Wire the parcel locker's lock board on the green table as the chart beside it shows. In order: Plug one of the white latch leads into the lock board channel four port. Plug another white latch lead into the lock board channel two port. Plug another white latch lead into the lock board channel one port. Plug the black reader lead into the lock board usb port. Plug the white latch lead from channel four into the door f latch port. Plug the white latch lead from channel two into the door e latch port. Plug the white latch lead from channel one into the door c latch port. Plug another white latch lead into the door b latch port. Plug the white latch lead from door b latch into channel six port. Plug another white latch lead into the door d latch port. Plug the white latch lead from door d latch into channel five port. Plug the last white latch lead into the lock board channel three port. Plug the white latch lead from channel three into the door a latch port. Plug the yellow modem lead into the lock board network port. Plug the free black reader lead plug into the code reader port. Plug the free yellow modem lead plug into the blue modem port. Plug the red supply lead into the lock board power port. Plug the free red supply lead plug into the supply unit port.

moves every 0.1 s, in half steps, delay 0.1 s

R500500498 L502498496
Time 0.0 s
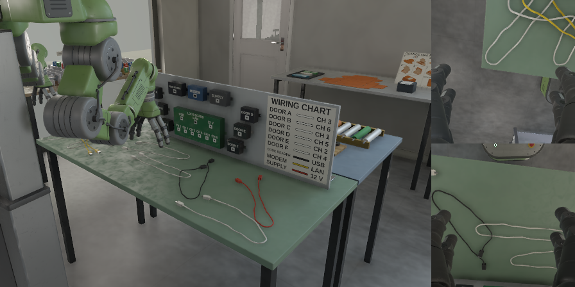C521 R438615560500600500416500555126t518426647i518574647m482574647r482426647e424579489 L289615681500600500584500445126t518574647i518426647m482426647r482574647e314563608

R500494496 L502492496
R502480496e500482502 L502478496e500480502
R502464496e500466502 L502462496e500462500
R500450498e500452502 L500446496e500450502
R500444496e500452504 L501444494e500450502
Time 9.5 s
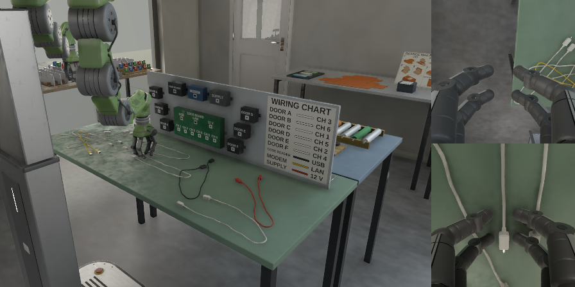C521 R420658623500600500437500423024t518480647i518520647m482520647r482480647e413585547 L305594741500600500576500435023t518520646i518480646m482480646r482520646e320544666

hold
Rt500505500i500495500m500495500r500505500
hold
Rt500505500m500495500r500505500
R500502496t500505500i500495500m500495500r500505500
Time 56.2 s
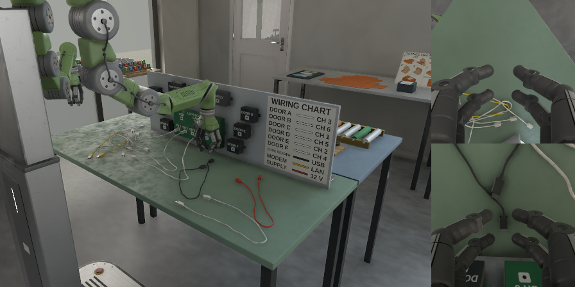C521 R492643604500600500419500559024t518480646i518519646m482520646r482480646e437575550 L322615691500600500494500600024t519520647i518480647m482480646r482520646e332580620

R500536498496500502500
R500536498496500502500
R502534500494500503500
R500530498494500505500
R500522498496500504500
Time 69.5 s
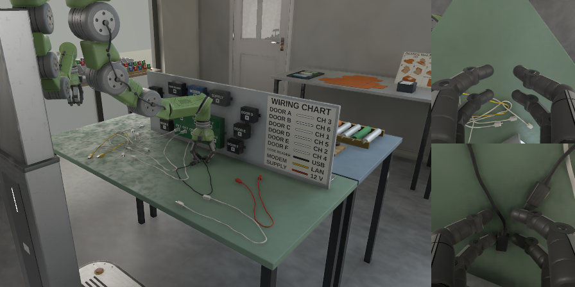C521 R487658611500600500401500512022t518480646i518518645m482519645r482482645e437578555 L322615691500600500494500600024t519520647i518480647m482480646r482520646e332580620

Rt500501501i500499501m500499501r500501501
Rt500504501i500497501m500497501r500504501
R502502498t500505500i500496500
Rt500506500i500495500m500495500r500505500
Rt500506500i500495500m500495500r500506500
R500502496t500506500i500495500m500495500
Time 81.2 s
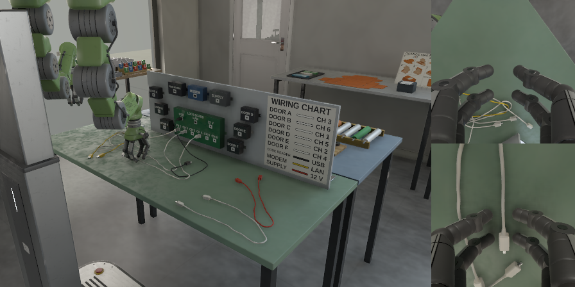C521 R413658615500600500435500424024t518480646i518520646m482520646r482480646e411585538 L322615691500600500494500600024t519520647i518480647m482480646r482520646e332580620

hold
Rt500504500i500496500m500496500r500505500
R500502496
Rt500504500m500496500
Rt500504500i500496500m500496500r500505500
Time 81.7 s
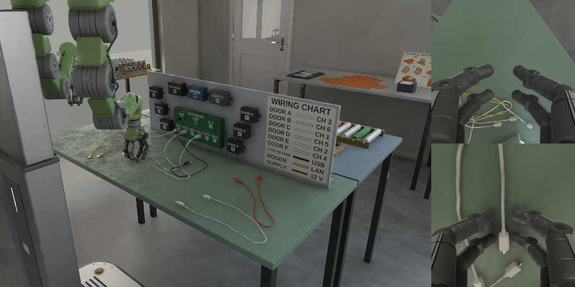C521 R412658615500600500435500424017t518483646i518516646m482517646r482484646e411585538 L322615691500600500494500600024t519520647i518480647m482480646r482520646e332580620

Rt500504500i500496500m500496500r500504500
Rt500504500m500496500r500504500
Rt500504500i500496500m500496500r500504500
Rt500504500i500496500m500501500r500499500
Rt500504500i500496500
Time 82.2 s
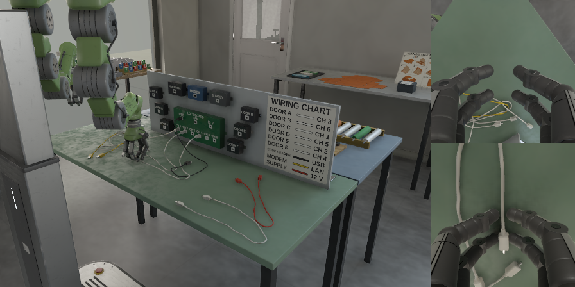C521 R412658615500600500435500424006t518489646i518511646m482514647r482486647e411585538 L322615691500600500494500600024t519520647i518480647m482480646r482520646e332580620

Rt500504500i500496500r500499500
Rt500504500i500496500
Rt500504500i500496500
Rt500505500i500495500
Rt500505500i500495500
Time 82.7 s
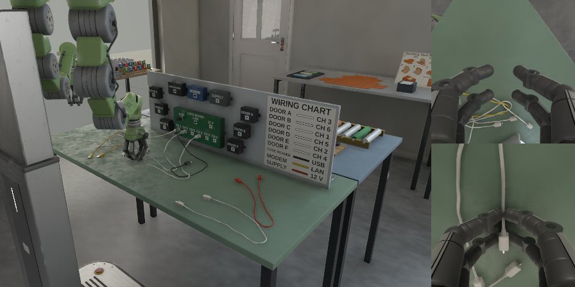C521 R412658615500600500435500424000t518493647i518508647m482515646r482485647e411585538 L322615691500600500494500600024t519520647i518480647m482480646r482520646e332580620

Rt500506499i500494499
Rt500508497i500490496m500492498r500509497
Rt500521488i500471483m500473487r500528486
Rt500532478i500457467m500459473r500542472
R500500496t500536473i500452460m500456467r500544466
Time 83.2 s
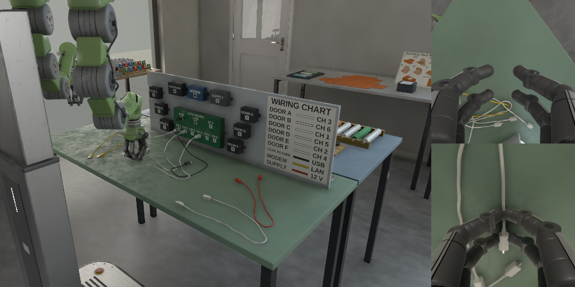C521 R412658615501600500435500424000t518496647i518506647m482513646r482489646e411585538 L322615691500600500494500600024t519520647i518480647m482480646r482520646e332580620

R500488496t500533475i500455462r500543467
R502470496m500457469
R504450496r500543468
R512432495500504502500
R529420489500510500500
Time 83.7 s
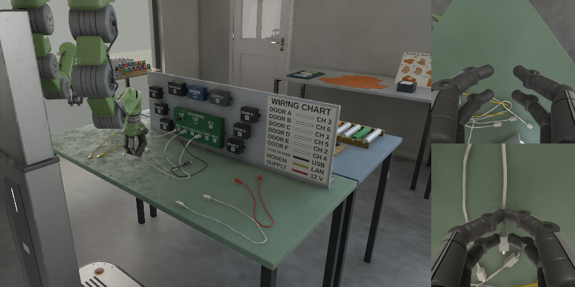C521 R413649614500600500434500425000t518497646i518506646m482512645r482489645e411583537 L322615691500600500494500600024t519520647i518480647m482480646r482520646e332580620

R553426481500518500500
R574444473498526500500
R590466468498536500500
R595484465500546500500
R595496463500554500500
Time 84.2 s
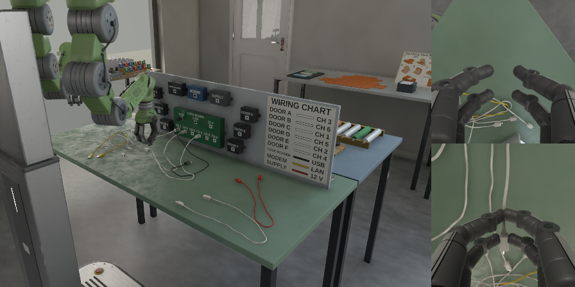C521 R432636608499600500417500445000t518497646i518506646m482512645r482489645e413580533 L322615691500600500494500600024t519520647i518480647m482480646r482520646e332580620

R595500465500560498500
R593502466498562498500
R593502466498562498500
R593502468500562498500
R594502470500562498500
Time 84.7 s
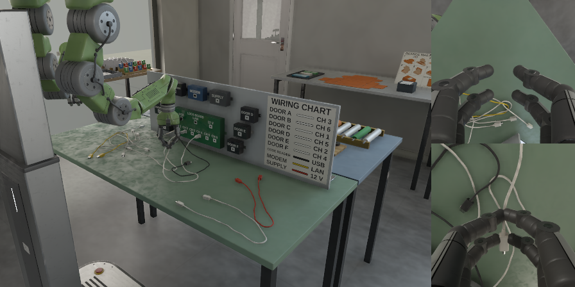C521 R456637600499600500400499496000t518497646i518506646m482512645r482489645e416579534 L322615691500600500494500600024t519520647i518480647m482480646r482520646e332580620

R594502470500562498500
R592500472500562498500
R592502472500558498500
R596502473500554498500
R596504475500546498500
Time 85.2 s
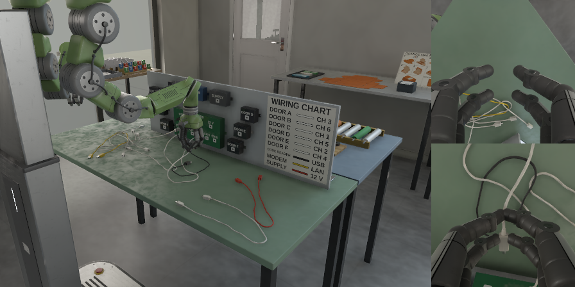C521 R478638593499600500410499543000t518497646i518506646m482512645r482489645e423578538 L322615691500600500494500600024t519520647i518480647m482480646r482520646e332580620

R599504479502536498500
R595512490502526498500
R591522504502516498500
R576530521502508496500
R557530535
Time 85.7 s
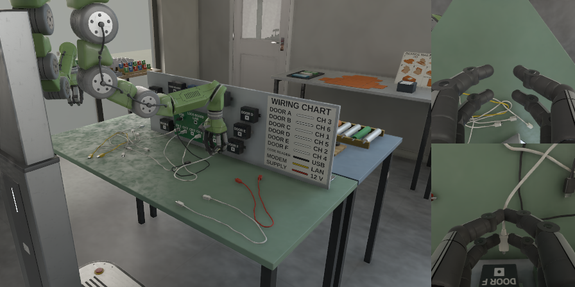C521 R504642592500600501424499566000t518497646i518506646m482512645r482489645e441574547 L323615691500600500494500600024t519520647i518480647m482480646r482520646e332580620

R535522537
R521510530
R512502517
hold
hold
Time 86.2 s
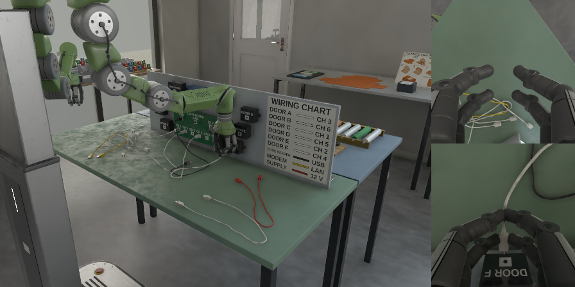C521 R510645598501600501424500565000t518497646i518506646m482512645r482489645e448572552 L322615691500600500494500600024t519520647i518480647m482480646r482520646e332580620

R498500498
hold
R502500504
R507498509
R507498511500498500500
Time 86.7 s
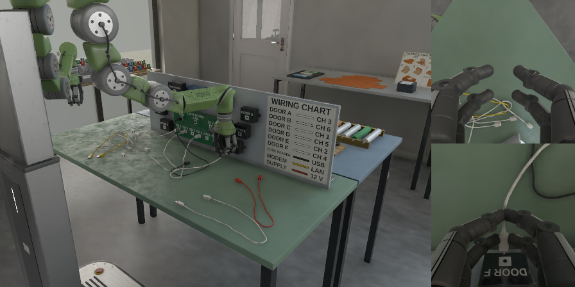C521 R511645599501600502424500565000t518497646i518506646m482512645r482489645e448572553 L322615691500600500494500600024t519520647i518480647m482480646r482520646e332580620

R507498509
R507498507
R507496507
R505496506502500498500
R505494506
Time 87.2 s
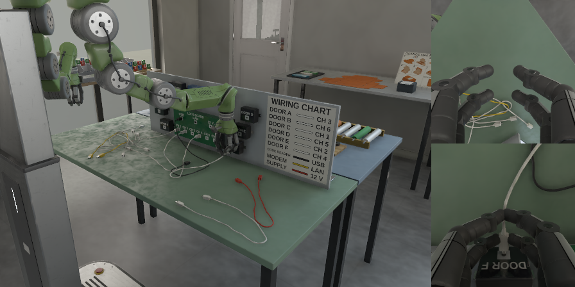C521 R512645601501600501424500565000t518497646i518506646m482512645r482489645e450570555 L322615691500600500494500600024t519520647i518480647m482480646r482520646e332580620

R507494507504500498500
R509494509504500498500
R509496509504500498500
R509496509504500498500
R511494511504500496500
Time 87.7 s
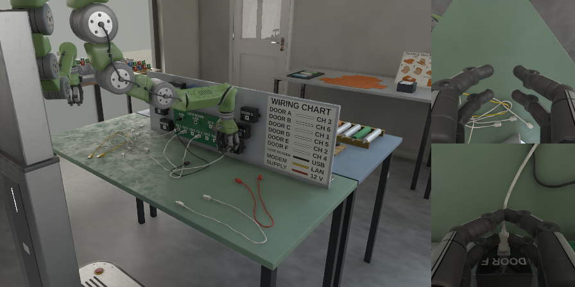C521 R513645603503600503424500565000t518497646i518506646m482512645r482489645e451570555 L322615691500600500494500600024t519520647i518480647m482480646r482520646e332580620

R509496511504500496500
R509496511
R511496513506500497500
hold
R511498513
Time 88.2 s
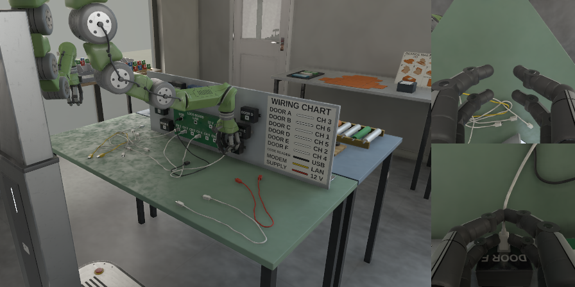C521 R514645603504600505423500564000t518497646i518506646m482512645r482489645e451570555 L322615691500600500494500600024t519520647i518480647m482480646r482520646e332580620

hold
hold
R507498507
R502498502
R500498498
R498500498
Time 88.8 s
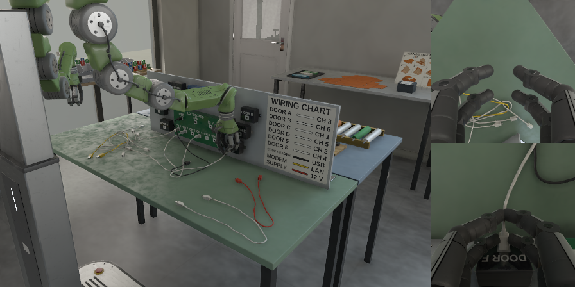C521 R514645603505600506423500564000t518497646i518506646m482512645r482489645e450571554 L322615691500600500494500600024t519520647i518480647m482480646r482520646e332580620

R498498498
hold
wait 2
R500498500t501532476i500456463
Rt501522485i500466476m500467480r500533479
Rt500501496i500491493m500488494r500511494
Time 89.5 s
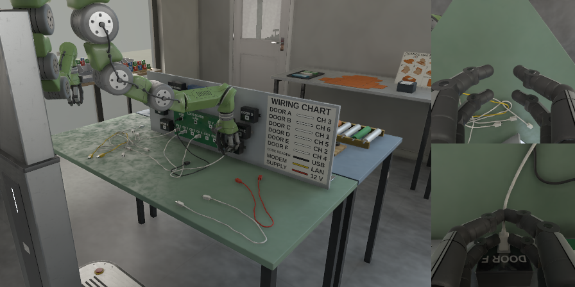C521 R514645603505600506423500564000t518497646i518506646m482512645r482489645e449571554 L322615691500600500494500600024t519520647i518480647m482480646r482520646e332580620

R500496500t500485500i500512500m500506501r500493501
Rt500484500i500516500m500508501r500491501
R500494500i500518502m500509501r500491501
R495490494t500494501i500510501m500506501
R491484489i500502501m500502501r500498501
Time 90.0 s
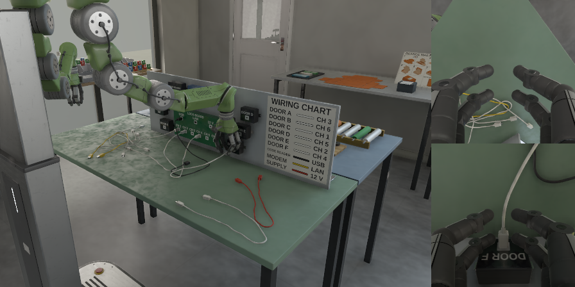C521 R514644603505600506423500564025t518480646i518521646m482521646r482479646e449571553 L323615691500600500494500600024t519520647i518480647m482480646r482520646e332580620

R484472479498500500500e485508487 Le500498502
R477458470496500502500m500499500r500501500e480506484
R462450457494500505500e470506475
R449450450
R426458460496494504500
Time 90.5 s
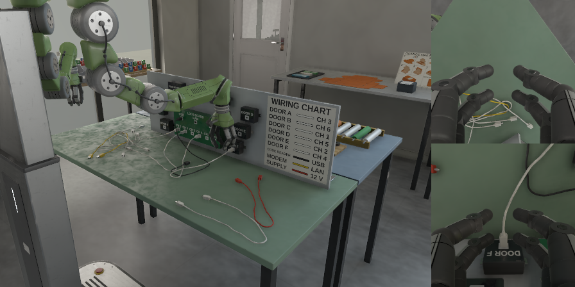C521 R506633595504600504423500564024t518480647i518520647m482520647r482480647e441573547 L322615691500600500494500600024t519520647i518480647m482480646r482520646e332580620

R406468480494486505500
R394478507494478505500
R394490525496470504500
R397498539496460504500
R400502545498450502500
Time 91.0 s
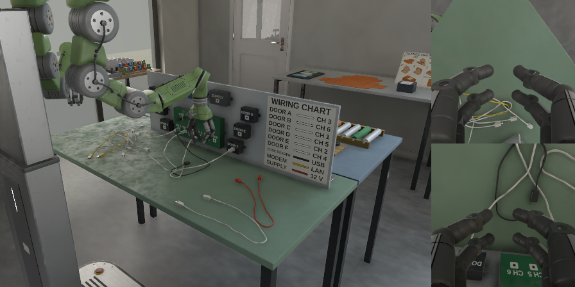C521 R483628596502600501413501550024t518480647i518520647m482520647r482480647e429575542 L322615691500600500494500600024t519520647i518480647m482480646r482520646e332580620

R404502547500444502500
R404504545500442502500
R404504547500440502500
R404504549500438502500
R404502551500438502500
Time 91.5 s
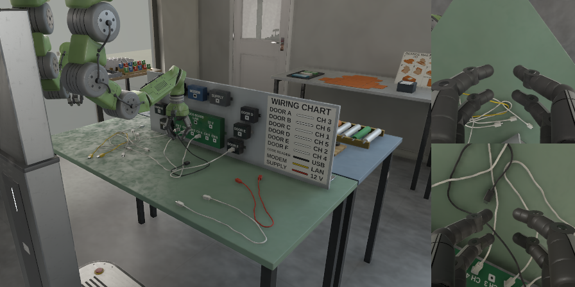C521 R456629610501600500400501496024t518480647i518520647m482520647r482480647e420576542 L322615691500600500494500600024t519520647i518480647m482480646r482520646e332580620

R404502551500440502500
R406502551500440502500
R406500552502440502500
R404500553502442502500
R402502553500446502500e483502540
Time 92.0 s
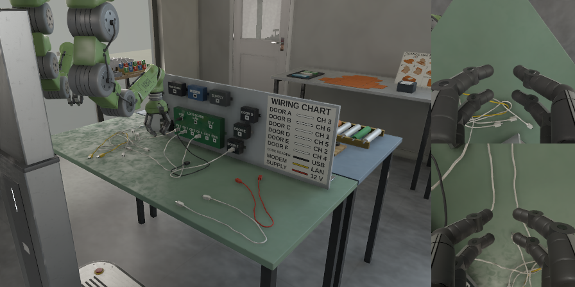C521 R434630623501600501413501450024t518480647i518520647m482520647r482480647e417576547 L322615691500600500494500600024t519520647i518480647m482480646r482520646e332580620

R402502551500452502500e480502544 Le500500502
R404504551500460502500
R408506548502470502500
R415512542502478502500
R435522532502488502500
